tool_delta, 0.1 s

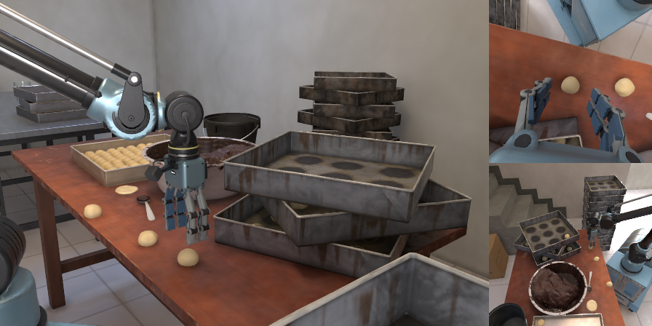R -124 395 885, 0 100 0, -61 0 79, 78. Camera 478, 0 27 96, 100 0 0

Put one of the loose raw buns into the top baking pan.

R500500529
